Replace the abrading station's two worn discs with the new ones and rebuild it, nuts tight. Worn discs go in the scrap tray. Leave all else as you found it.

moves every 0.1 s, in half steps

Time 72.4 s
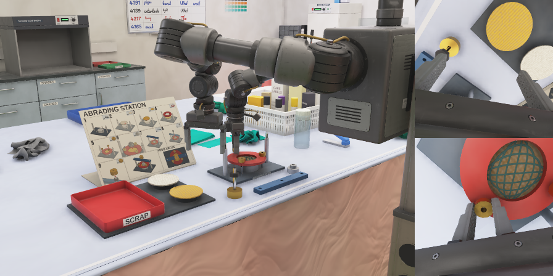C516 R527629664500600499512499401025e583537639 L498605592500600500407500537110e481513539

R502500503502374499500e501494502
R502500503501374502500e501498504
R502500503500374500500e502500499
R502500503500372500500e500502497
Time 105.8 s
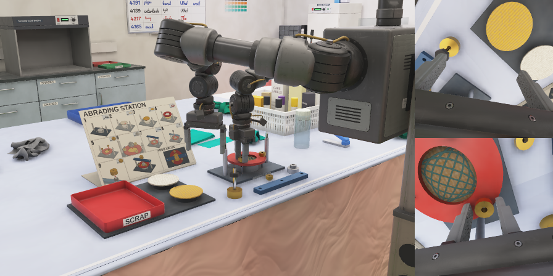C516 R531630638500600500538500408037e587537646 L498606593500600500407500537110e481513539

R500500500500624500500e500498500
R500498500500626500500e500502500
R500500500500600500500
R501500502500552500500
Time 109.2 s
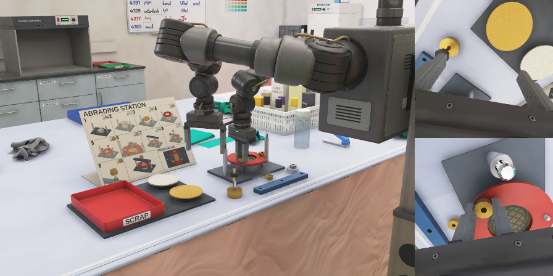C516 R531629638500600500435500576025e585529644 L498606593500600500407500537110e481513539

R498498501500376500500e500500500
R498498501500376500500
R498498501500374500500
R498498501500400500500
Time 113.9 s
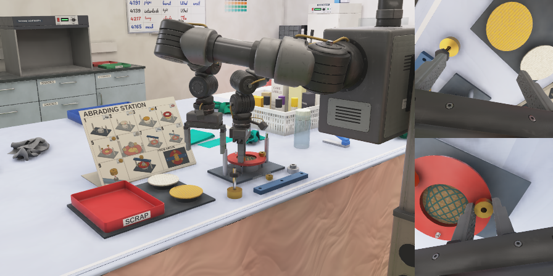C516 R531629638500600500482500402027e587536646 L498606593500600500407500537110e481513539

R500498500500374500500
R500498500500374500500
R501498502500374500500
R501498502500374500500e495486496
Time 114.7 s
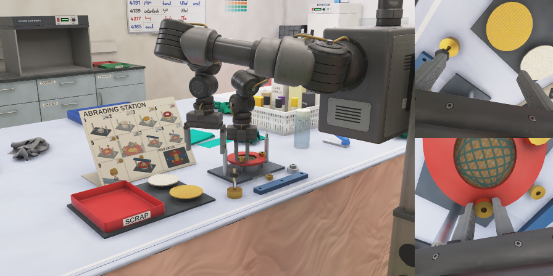C516 R531629638500600500600500500027e585529644 L498606593500600500407500537110e481513539

R500498503500374500500e497500500
R500498503501374502500e500500503
R500498503501376502500e501496502
R500498503500374500500e497498500
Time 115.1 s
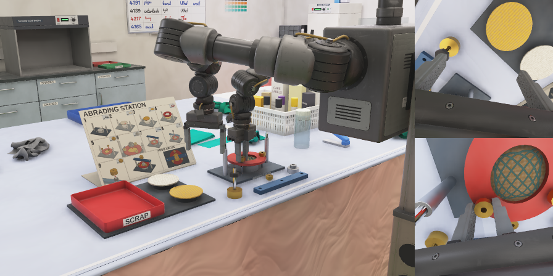C516 R532629638500600500565500576027e585529644 L498605593500600500407500537110e481513539

R498498501500374500500e499498498
R498498501500374500500e498496501
R498498501501374502500e502498503 Le501496502
R498498501500374500500e502500503
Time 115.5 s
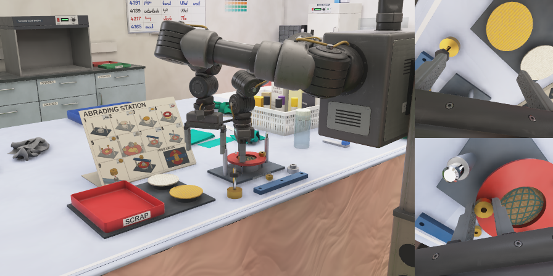C516 R532629638500600501483499599027e585529644 L498606592500600500407500537110e481514539

R498498501498374501500e501500504
R498498501498372501500e500502503
R498498501500374500500e499496498
R500500500501400502500e501500502
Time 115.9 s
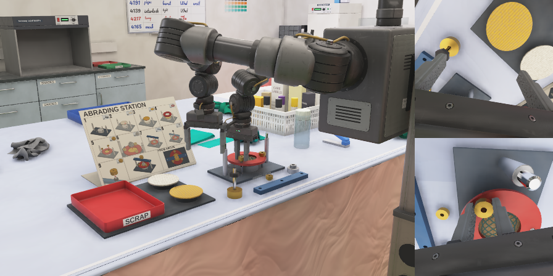C516 R531629638500600500413500550027e585529644 L498605592500600500407500537110e481513539

R500498500500448500500
R500496500500484500500
R500498500500498500500
hold
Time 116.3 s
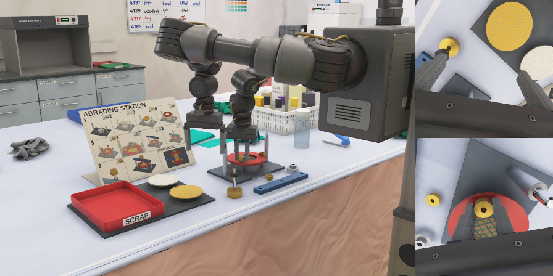C516 R531628638500600500404500528026e585528644 L498606593500600500407500537110e481512539

hold
hold
hold
R502478499500524500500
R504460495500552500500
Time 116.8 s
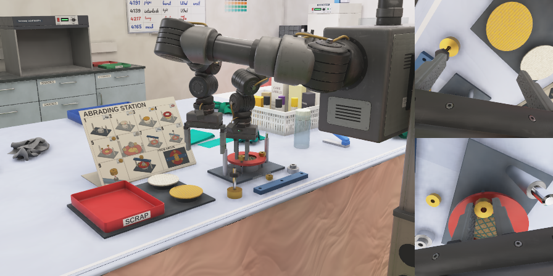C516 R531628638500600500404500530026e586528645 L498606593500600500407500537110e481512539

R512466483500586500500
R523490470500612500500
R533510458500624500500
R537520452500626500500
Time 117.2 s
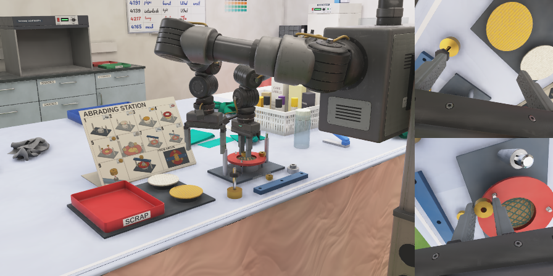C516 R534623634499600500441499580026e589530649 L498605592500600500407500537110e481512539

R539526448499628498500
R538528451499628498500
R535534454500624500500e503528500
R530544460500618500500e495506494
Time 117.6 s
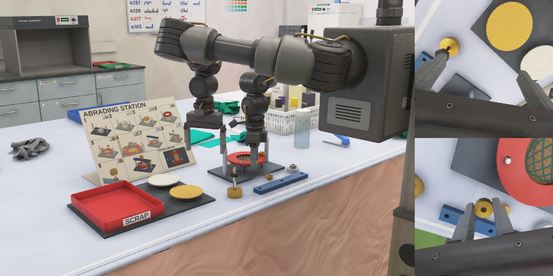C516 R542629623500600500534500594026e591540651 L498606593501600500407500537110e481513539

R520564473500598500500e492520486
R509574488500572500500
R505564496500540500500
R501538502500516500500
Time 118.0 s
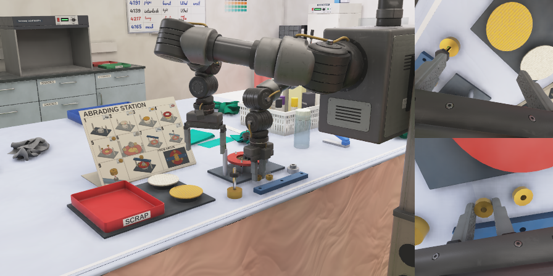C516 R545643619500600500577499563026e590547648 L498606592501600500407500537110e481513539

R500516500
R500504500500500500514
hold
R500500500
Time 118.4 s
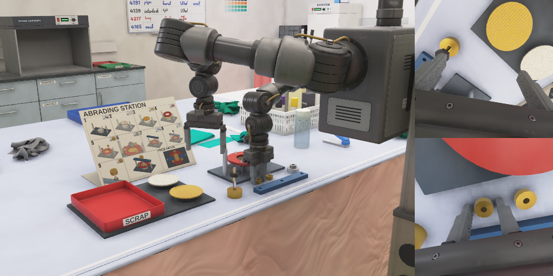C516 R545645619501600500578499562040e590548648 L498605592500600500407500537110e481513539

R500500500
hold
hold
R500466500500508500500
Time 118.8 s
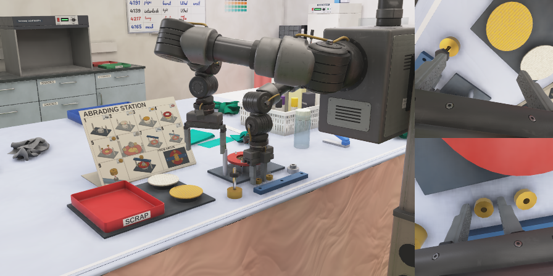C516 R545644619501600500578499562040e590548648 L498606593500600500407500537110e481513539

R500434500500520500500e502456516
R500418500500554500500e500434517
R502426499500588500500e498430511
R502434506500610500500e500430510
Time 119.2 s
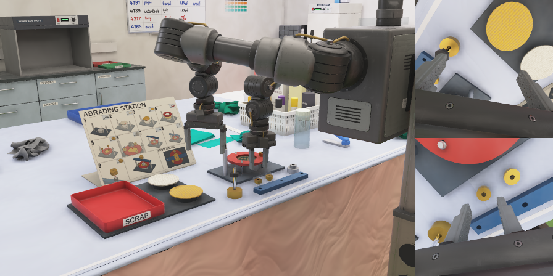C516 R545629619500600500597500523040e590537651 L498605593501600500407500537110e481513539

R504442515500616500500e504436512
R507460530499614498500e513452518
R509474546499614498500e519470526
R513488558499614498500e527492532 Le501500502
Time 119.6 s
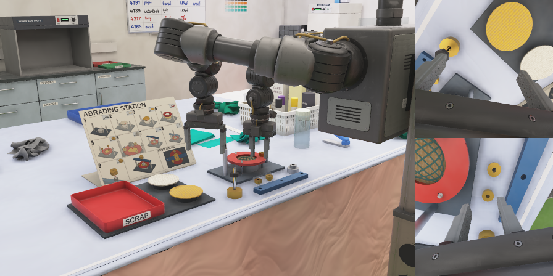C516 R546622625500600500589500455040e593527654 L498605592501600500407500537110e481513539

R515496566500614500500e532494536
R517502570500614500500e534504539
R516504571500612500500e536508535
R514504569500614500500e531504532
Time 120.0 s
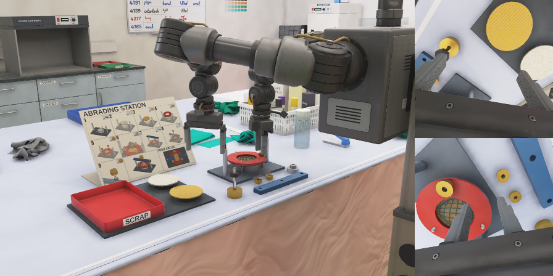C516 R550622640500600500520500402040e600527661 L498606593500600500407500537110e481513539

R516502571500614500500e531506532
R516502571500612500500e533514530
R515504566500604500500e530522527
R510502543500570500500
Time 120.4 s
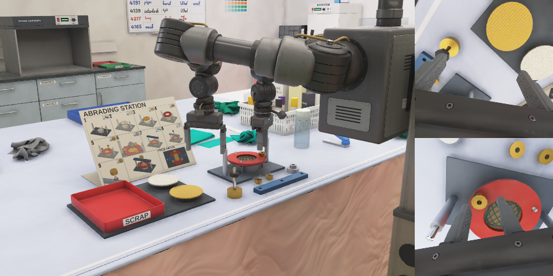C516 R553622654500600500448499415040e606530667 L498606593500600500407500537110e481513539

R505500516500530500500
hold
hold
hold
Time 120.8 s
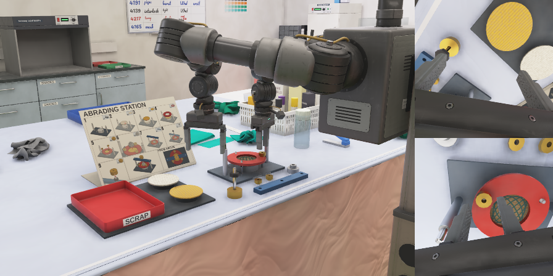C516 R553622654500600500443499418040e608531668 L498605592500600500407500537110e481513539

R498506501502526499500
R498514501502548499500
R500528500500540500500
R502536499
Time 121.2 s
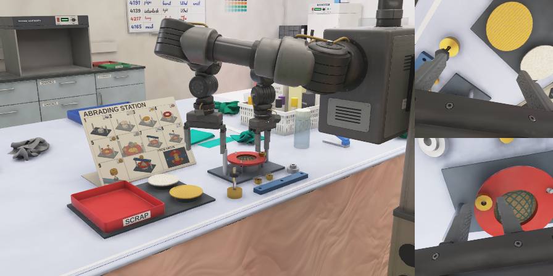C516 R553626654500600500426500433040e607534668 L498606593500600500407500537110e481513539

R500534500
R500522500
R500510500
R500504500500500500474
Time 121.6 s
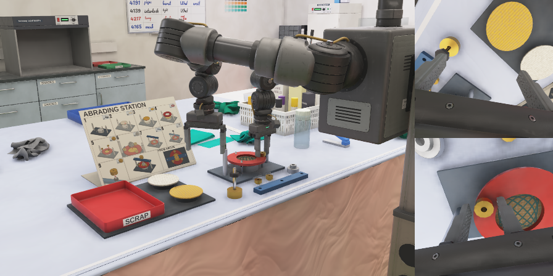C516 R553630655500600500426500433040e607538667 L498606593500600500407500537110e481513539

hold
R502500499
hold
hold
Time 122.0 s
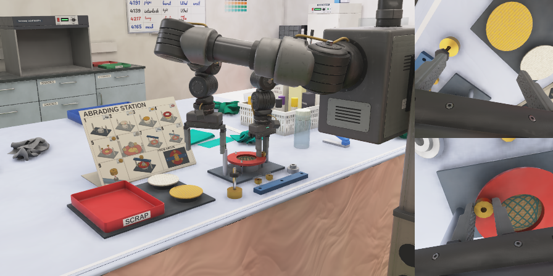C516 R553630655500600500426500433027e607538667 L498606593501600500407500537110e481513539

hold
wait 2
R502498499500452500500e493480498
R502498499500404500500
R500498500501376502500
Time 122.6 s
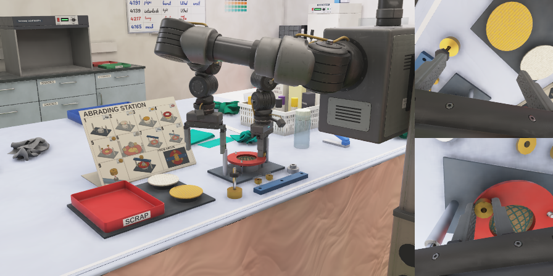C516 R553630654500600500450500413026e606535667 L498605593500600500407500537110e481513539

R500498500501376502500
R500498500500374500500e488464491
R500498500500372500500
R500498500501374502500
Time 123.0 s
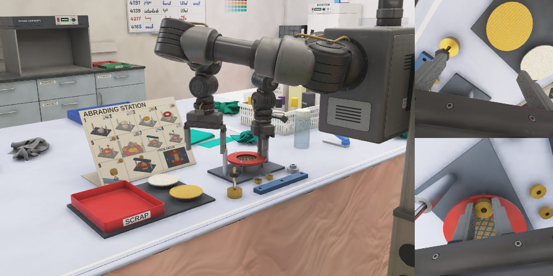C516 R553630654500600500544500410025e604529665 L498605593500600500407500537110e481513539

R500498500500374500500
R500498500500376500500
R500498500501376502500
R500498500501374502500e495492494
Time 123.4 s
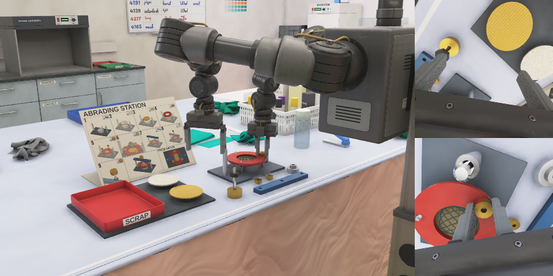C516 R553630654500600500597500475025e602524663 L498605593500600500407500537110e481513539

R500498500500374500500e499498498
R500498500500374500500e501502502
R500498500500374500500e501500504
R500498500500376500500e501502502
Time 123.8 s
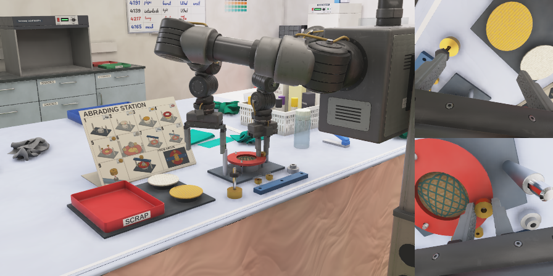C516 R553630654500600500581500559025e602524663 L498605593500600500407500537110e481512539

R500498500500374500500
R500498500498374501500e501494502
R500498500498374501500e504500505
R500498500500376500500e501502502
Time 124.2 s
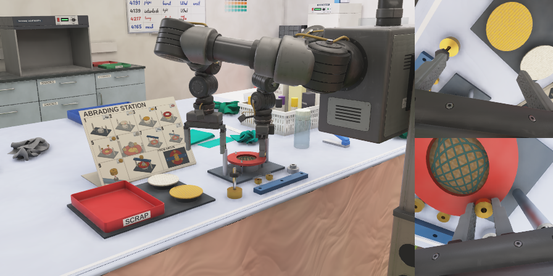C516 R553630654500600500507500600025e602523663 L498605593501600500407500537110e481512539

R500498500500376500500e500500500
R500498500500374500500e501498502
R500498500500374500500e501496502
R500498500500376500500e499496498
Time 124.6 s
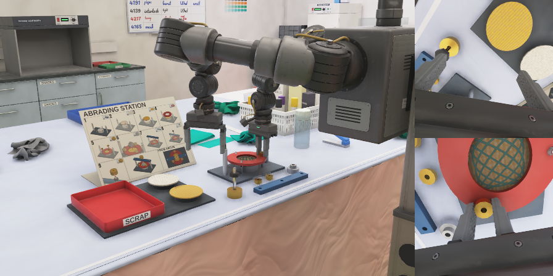C516 R553630654500600500428500570025e601523663 L498605593500600500407500537110e481513539

R500498500500374500500e501498502
R500498500499376498500
R500498500499382498500
R500498500500422500500
